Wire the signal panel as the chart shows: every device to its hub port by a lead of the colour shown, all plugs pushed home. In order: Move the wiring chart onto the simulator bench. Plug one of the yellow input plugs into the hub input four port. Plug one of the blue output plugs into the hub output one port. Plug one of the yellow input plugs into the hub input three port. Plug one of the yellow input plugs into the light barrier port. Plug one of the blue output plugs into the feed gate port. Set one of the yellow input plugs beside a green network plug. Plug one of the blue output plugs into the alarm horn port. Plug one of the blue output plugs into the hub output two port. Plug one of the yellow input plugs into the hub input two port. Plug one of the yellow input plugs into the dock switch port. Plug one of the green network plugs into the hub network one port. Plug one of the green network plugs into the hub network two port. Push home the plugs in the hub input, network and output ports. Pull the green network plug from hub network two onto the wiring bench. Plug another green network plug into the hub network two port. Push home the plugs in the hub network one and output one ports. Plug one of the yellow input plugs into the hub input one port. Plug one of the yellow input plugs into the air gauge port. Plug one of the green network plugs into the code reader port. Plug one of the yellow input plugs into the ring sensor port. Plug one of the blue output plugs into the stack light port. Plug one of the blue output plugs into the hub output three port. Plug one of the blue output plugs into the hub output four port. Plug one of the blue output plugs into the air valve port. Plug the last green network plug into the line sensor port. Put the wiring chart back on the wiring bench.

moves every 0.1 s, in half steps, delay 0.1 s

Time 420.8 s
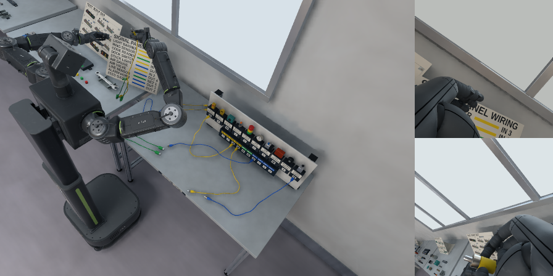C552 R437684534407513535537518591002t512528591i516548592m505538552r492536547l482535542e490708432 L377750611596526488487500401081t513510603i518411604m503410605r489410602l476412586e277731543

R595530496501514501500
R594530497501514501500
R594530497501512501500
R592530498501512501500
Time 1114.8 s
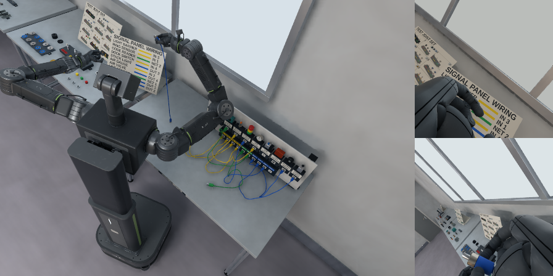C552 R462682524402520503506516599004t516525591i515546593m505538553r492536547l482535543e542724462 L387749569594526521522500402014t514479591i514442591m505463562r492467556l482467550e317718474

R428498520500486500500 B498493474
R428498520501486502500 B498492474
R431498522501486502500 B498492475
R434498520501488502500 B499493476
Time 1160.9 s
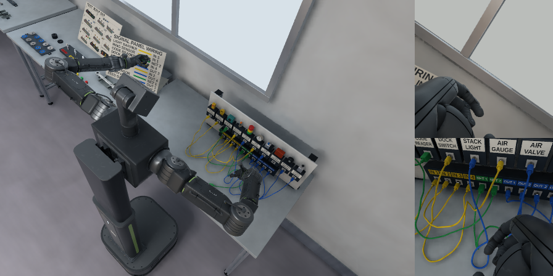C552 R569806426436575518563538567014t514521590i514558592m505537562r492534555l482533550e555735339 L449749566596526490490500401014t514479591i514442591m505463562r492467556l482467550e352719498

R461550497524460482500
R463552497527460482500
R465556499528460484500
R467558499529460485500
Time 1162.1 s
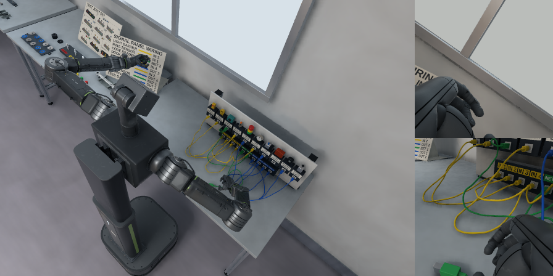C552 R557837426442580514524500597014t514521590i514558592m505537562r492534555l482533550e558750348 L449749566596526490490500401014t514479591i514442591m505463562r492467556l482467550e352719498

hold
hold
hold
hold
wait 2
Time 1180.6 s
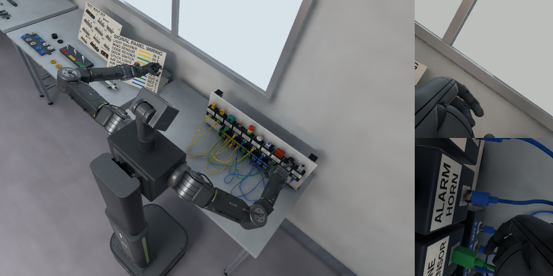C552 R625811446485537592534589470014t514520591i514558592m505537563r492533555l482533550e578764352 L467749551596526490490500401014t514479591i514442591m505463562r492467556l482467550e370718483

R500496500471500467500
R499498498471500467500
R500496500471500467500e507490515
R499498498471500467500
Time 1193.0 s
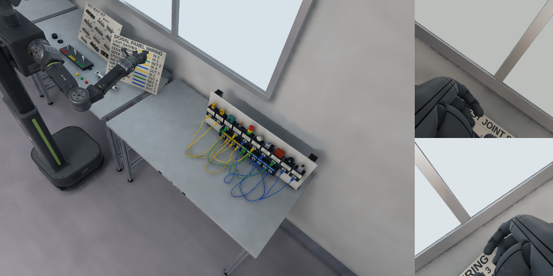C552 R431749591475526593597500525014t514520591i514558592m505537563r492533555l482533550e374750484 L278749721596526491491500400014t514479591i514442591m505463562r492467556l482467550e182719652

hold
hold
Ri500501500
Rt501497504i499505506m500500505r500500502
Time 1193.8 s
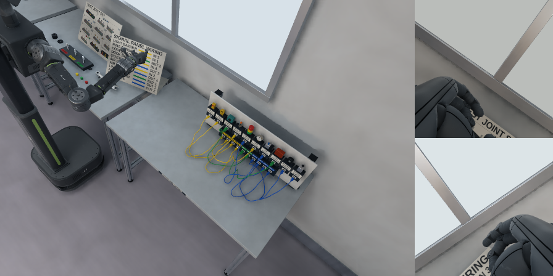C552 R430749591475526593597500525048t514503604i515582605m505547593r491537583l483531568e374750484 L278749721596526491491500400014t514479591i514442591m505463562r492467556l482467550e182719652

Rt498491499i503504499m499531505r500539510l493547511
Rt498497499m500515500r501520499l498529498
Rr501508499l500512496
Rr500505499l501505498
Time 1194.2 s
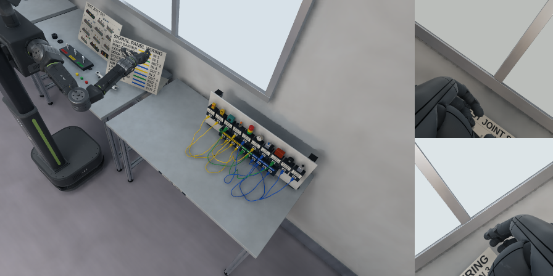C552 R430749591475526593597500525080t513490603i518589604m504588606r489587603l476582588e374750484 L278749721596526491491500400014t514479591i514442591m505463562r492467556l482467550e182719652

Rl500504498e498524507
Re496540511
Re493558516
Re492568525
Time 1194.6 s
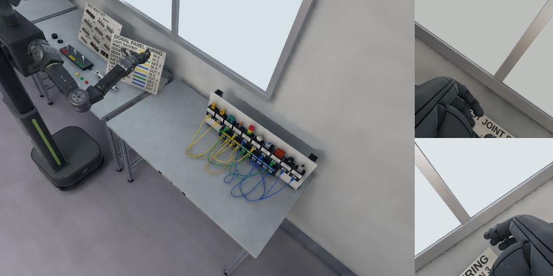C552 R431749591475526593597500525080t512490603i518589604m504590606r489590602l477587586e374752485 L278749721596526491491500400014t514479591i514442591m505463562r492467556l482467550e182719652

Rt500504501i500499500m500499499r500499500l500499500e492574531
R496502514492492499500t500512502i500494501m500493500r500493500l500495503e510542533
R493508535482482497500t500517501i500489501m500488500r500488500l500492504
R491514555472472495500i500486500m500487500r500488500
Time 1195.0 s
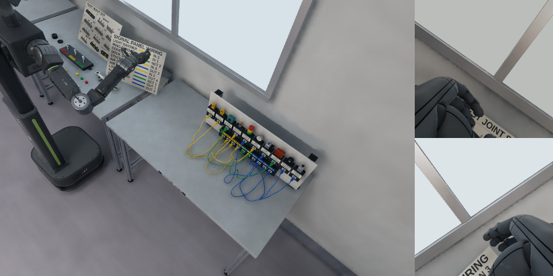C552 R430750592474528593596500527075t512497604i518585605m504585605r489585602l476585588e373762489 L278749721596526491491500400014t514479591i514442591m505463562r492467556l482467550e182719652

R490516566466466494500t500511500i500488500m500488500r500488500l500492503
R489516567465466493500i500488500m499488500r500488500l500491502
R492516556467470491500t500507500i500494500m499489500r500489500l500491501
R494516549468474490500i500495500m500495500r500495500l500494500
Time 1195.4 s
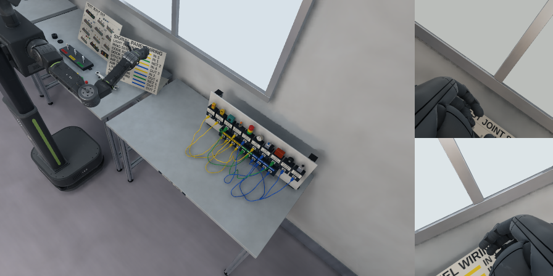C552 R428753602459543581590504543046t512510605i518568605m503569605r489569602l477573592e383751494 L278749721596526491491500400014t514479591i514442591m505463562r492467556l482467550e182719652

R496516551468474490500t500502500i500499500m501500500r500497500l500495500e543508576
R493516560464470488500t501511498i500493499m500498499
R488516570463468487500t500501500i500498500m500498500
R486516577463466484500t501512498i499493499m500495499
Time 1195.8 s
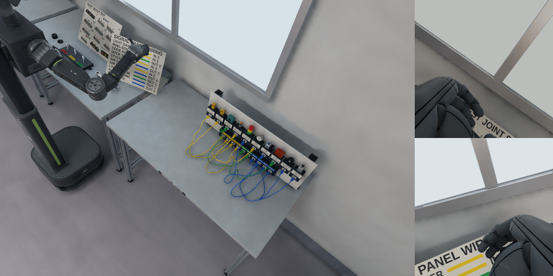C552 R427756609451557566583508555033t513518604i518563605m503565605r489565602l476567592e390748504 L278749721596526491491500400014t514479591i514442591m505463562r492467556l482467550e182719652

R485516578463466481500t500496501i500502501m500500501
R484516577465466480500
R482516575466466479500e525488617
R482516575466466479500i500501500e520474611
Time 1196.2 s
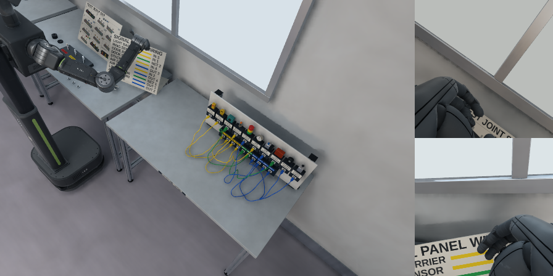C552 R425760621447572544573513567034t513517605i518564606m503564606r489565602l476567592e395753523 L278749721596526491491500400014t514479591i514442591m505463562r492467556l482467550e182719652

R482518575467468476500e516464606
R482518575468468475500e511460606
R482520575468468472500e505454603
R481520576470468470500e498454601
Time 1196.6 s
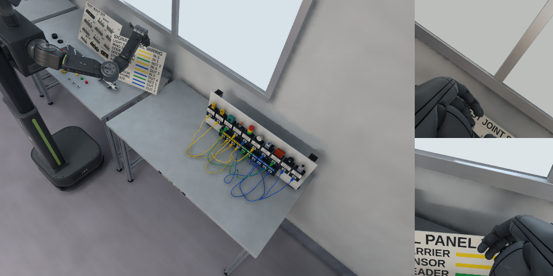C552 R423764632450584521562518576036t513515605i518564606m503564606r489565602l476567592e398749539 L278749721596526491491500400014t514479591i514442591m505463562r492467556l482467550e182719652

R481520576471470469500e494450602
R481520576473470468500e488450604
R481520576474470467500e481450602
R482522575476470465500e476450602
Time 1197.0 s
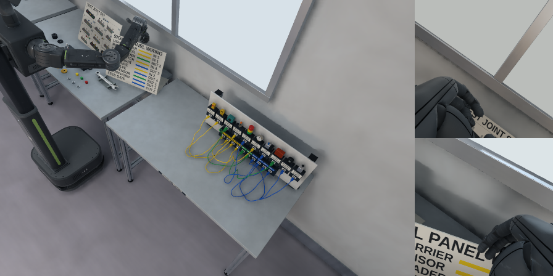C552 R421767643462592499552522583036t513515605i518564606m503564606r489565602l476567592e398742555 L278749721596526491491500400014t514479591i514442591m505463562r492467556l482467550e182718652

R479522575478470464500e469456600
R481522571480472464500e465460595
R483520561483476467500e465470582
R487514547488482473500e469476563
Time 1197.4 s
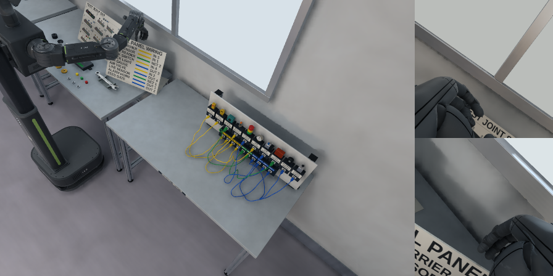C552 R419771654480596483542524587036t513515605i518564606m503564606r489565602l476567592e394735569 L278749721596526491491500400014t514479591i514442591m505463562r492467556l482467550e182718652

R492510528
R496502511498494491500
hold
hold
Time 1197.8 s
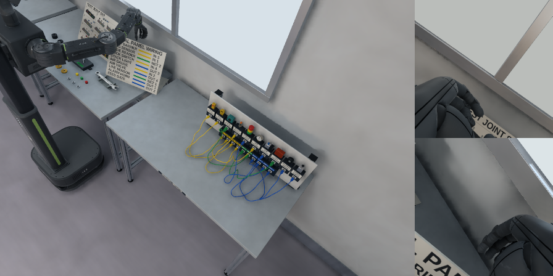C552 R418773659490597478539524589036t513515605i518564606m503564606r489565602l476567592e391732577 L278749721596526491491500400014t514479591i514442591m505463562r492467556l482467550e182718652

hold
R499500498
hold
hold
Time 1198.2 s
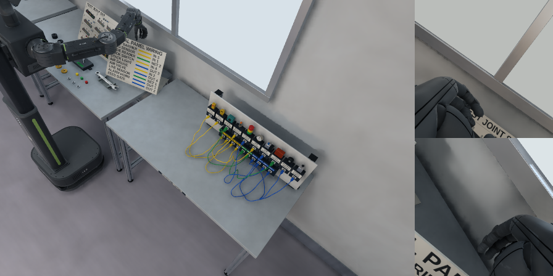C552 R418773659490597478539524589036t513515605i518564606m503564606r489565602l476567592e390732577 L278749721596526491491500400014t514479591i514442591m505463562r492467556l482467550e182718652

R497520487
R493540477
R491556471
R493558470
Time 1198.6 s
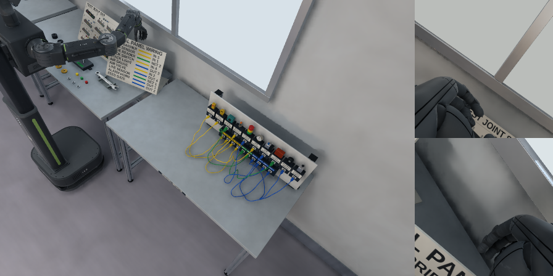C552 R417776658491597478539524589036t513515605i518564606m503564606r489565602l476567592e391733576 L278750721596526491491500400014t514479591i514442591m505463562r492467556l482467550e182718652

R491556471
R489552475
R491544476
R493534482
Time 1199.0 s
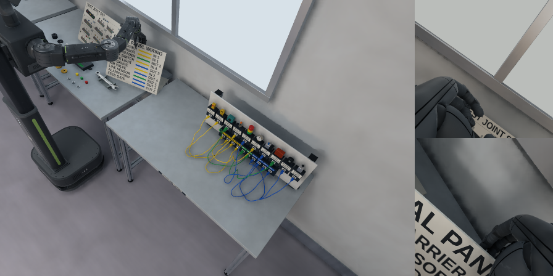C552 R416785654491597478539524589036t513515605i518564606m503564606r489565602l476567592e393738570 L278749721596526491491500400014t514479591i514442591m505463562r492467556l482467550e182718652

R496522485
hold
hold
Rt500503500i500496500m500496500r500497500l500497500
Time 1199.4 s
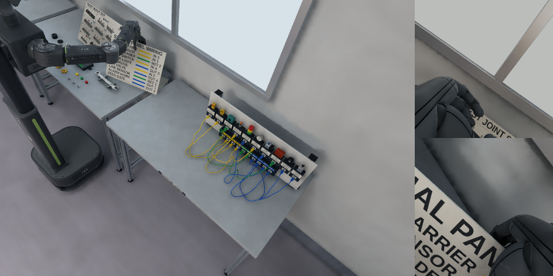C552 R415788653490597478539524589036t513515605i518564606m503564606r489565602l476567592e394740568 L278749721596526491491500400014t514479591i514442591m505463562r492467556l482467550e182718652

Rt500506500i500494500m500494500r500495500l500495500
Ri500494500m500494500r500495500l500495500
Rt500505500i500494500m500494500r500495500l500495500
Rt500505500i500494500m500494500r500495500l500495500
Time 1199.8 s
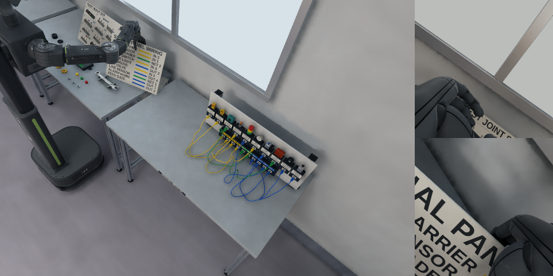C552 R415789652490597478539524589025t513520605i518558606m503558606r489560602l476562592e394740568 L278749721596526491491500400014t514479591i514442591m505463562r492467556l482467550e182718652

Rt500505500i500494500m500494500r500495500l501495500
Rt500505500i500494500m500494500r500495500l501495500
Rt500505500i500494500m500494500r500495500l500495500
Rt500505500i500494500m500494500r500495500l500495500
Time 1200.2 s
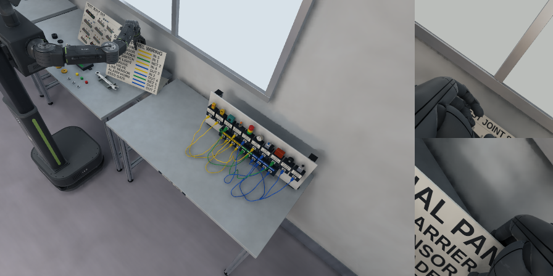C552 R415789652490597478539524589012t513526605i518551606m503551606r489554602l477555592e394740568 L278749721596526491491500400014t514479591i514442591m505463562r492467556l482467550e182718652

Rt499505499i500493499m500494499r500495500l500495500
Rt499505499i500493499m500493499r500495500l500495500
Rt500505500i500497500m500497500r500494500l500495500
Rt501500500m500499500r500494500l500494500
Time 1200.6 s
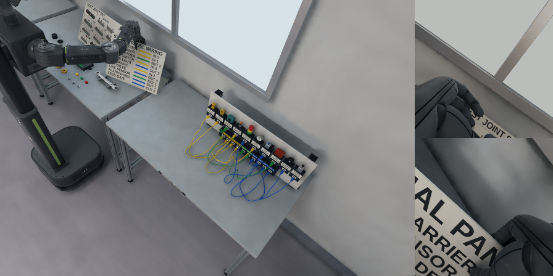C552 R415789653490597478539524589001t512531604i518544606m503544606r489548602l477549592e394740568 L278749721596526491491500400014t514479591i514442591m505463562r492467556l482467550e182718652

Rt502516493i499491496m500496497r500492500l500492500
Rt505532482i498482490m501491494r501492498l501498499
Rt507541471i498478487m501488493r501493496l502496499
Ri498479487m501490494r502492496l502496499
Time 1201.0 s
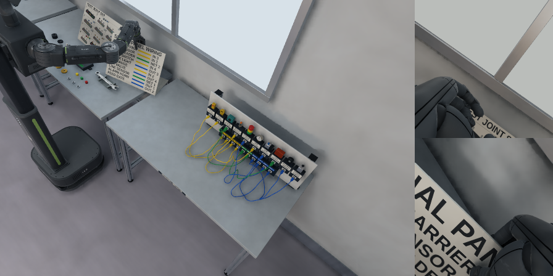C552 R415789652490597478538524589000t513533604i518543605m504543604r489542603l476545592e394740568 L278749721596526491491500400014t514479591i514442591m505463562r492467556l482467550e182718652

Rt506538473i498477487m500489494l501498499
Ri498476486r502493497l502497499
hold
Rt505537474
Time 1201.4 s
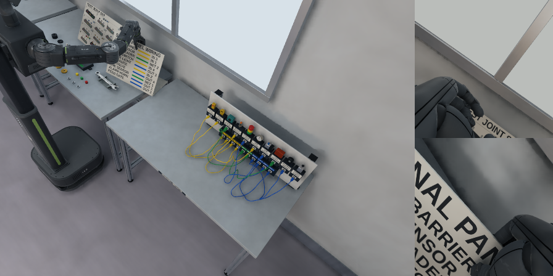C552 R415789652490597478538524589000t514534603i517543605m505543605r490542603l477544592e394740568 L278749721596526491491500400014t514479591i514442591m505463562r492467556l482467550e182718652

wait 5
R500482497
R500466497
R500446497r501493496l503497499
R500434497e501466504
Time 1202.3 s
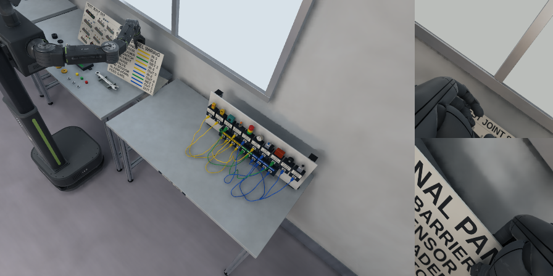C552 R415786653490597478538524589000t514534603i517544605m505543605r490541603l477542592e394740568 L278749721596526491491500400014t514479591i514442591m505463562r492467556l482467550e182718652

R499418496t504536475l500499499e503446503
R496410493r500496498e501430504
R486404480499504498500e504420483
R475410464500506500500e509418464
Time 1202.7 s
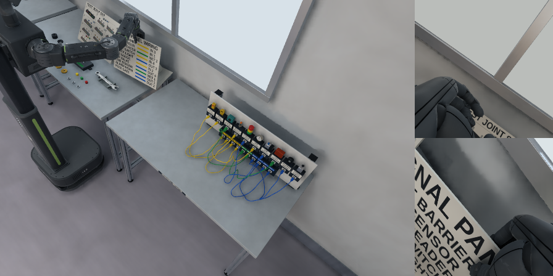C552 R415775652490597478539524589000t514534603i517544605m505542604r490539601l478541591e395733568 L278749721596526491491500400014t514479591i514442591m505463562r492467556l482467550e182718652

R455430441500512500500e514418442
R440454420498518501500e513420416
R429474403498522501500e514440407
R422486395498524501500e510450403
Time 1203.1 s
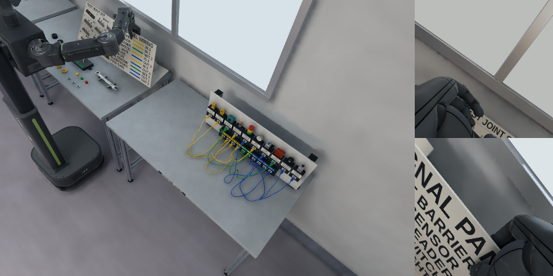C552 R409765645490597479544523587000t514534603i517544605m505542604r490539601l478541591e397721560 L278749721596526491491500400014t514479591i514442591m505463562r492467556l482467550e182718652

R421490394498524501500e505458407
R420492395498524501500e498452410
R420492395498522504500t503537475i498475485m499491495e494460416
R421492397498522504500e488458421
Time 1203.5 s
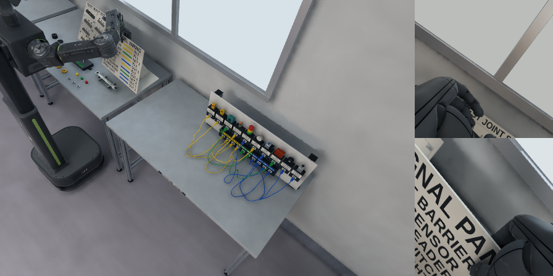C552 R397763629488597481555523580000t514534603i517544605m505542604r490539601l478541591e398713545 L278749721596526491491500400014t514479591i514442591m505463562r492467556l482467550e182718652

R430494407498520504500e489468434
R442494426498516501500
R463496450
hold
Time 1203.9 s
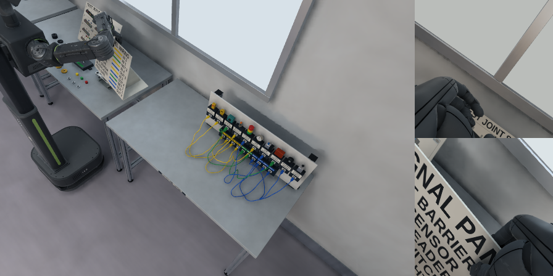C552 R386762616485597482563523574000t514534603i517544605m505542604r490539601l478541591e396708533 L278749721596526491491500400014t514479591i514442591m505463562r492467556l482467550e182718652

hold
hold
hold
R497496497498500501500
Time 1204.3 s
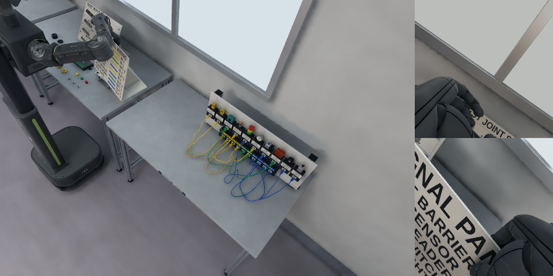C552 R385762614485597482564524573000t514534603i517544605m505542604r490539601l478541591e396708531 L278750721596526491491500400014t514479591i514442591m505463562r492467556l482467550e182719652

hold
hold
Rt502536475i497474484
B499500500
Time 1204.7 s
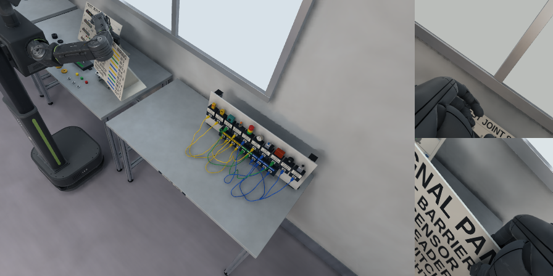C552 R385762614484597481563524573000t514534603i517544605m505542604r490539601l478541591e396707531 L278749721596526491491500400014t514479591i514442591m505463562r492467556l482467550e182718652

R500498497 B490500500
B475500500
B461501499
B456501499
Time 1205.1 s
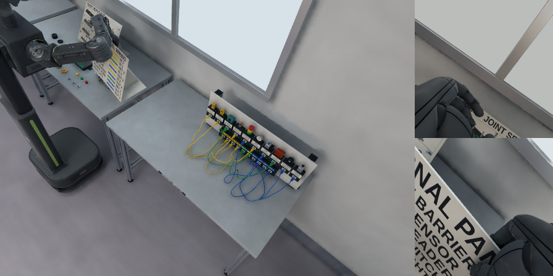C552 R382763611484597481563525573000t514534603i518544605m505542604r490540602l478541591e393707528 L275750718596526491491499400014t514479591i514442591m505463562r492467556l482467550e179718649

B459501499
B472500500
hold
B499497500
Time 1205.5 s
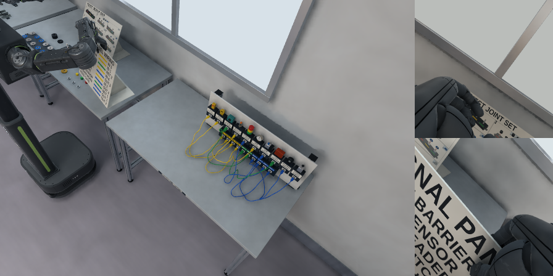C552 R369761596485597482564524573000t514534603i518544605m505542605r490540602l478541591e383707516 L263748703596525491490501400014t514479591i514442591m505463562r492467556l482467550e169718637

B501492500
B500487500
Rt501536475m499491495r501495498 B498482500
B497478500
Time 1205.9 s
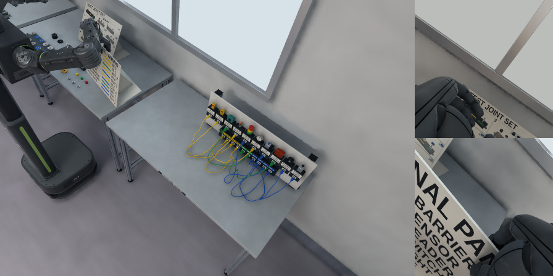C552 R375763597484597481564525573000t514534603i518543605m505542605r490540602l478541591e385708514 L268750705596526491490500400014t514479591i514442591m505463562r492467556l482467550e171719635

Ri497475485m500492496r501495497 B496473501
Rt502537475m501494497r501494497 B497468501
B496464500
B496460500
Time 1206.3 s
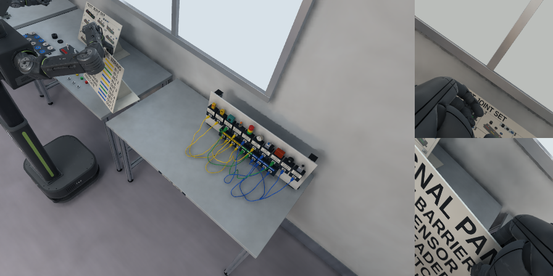C552 R382762588484597481563525573000t513534603i518544605m503542605r489540602l478541591e392708506 L275749695596526491491500400014t514479591i514442591m505463562r492467556l482467550e178719627

Ri497474484r502494497 B495455500
B495451501
B494448500
B494445500
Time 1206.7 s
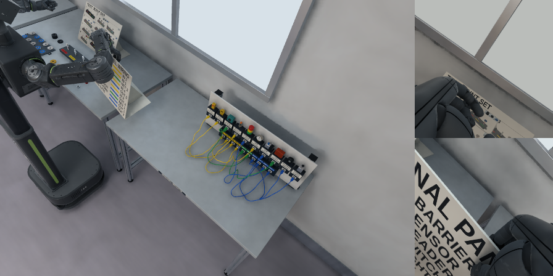C552 R395762574484597481563524573000t513534603i518544605m503542605r489540602l478541591e404708492 L288749681596526491491500400014t514479591i514442591m505463562r492467556l482467550e190718614

B494441500
B494438501
B493435501
B492432501
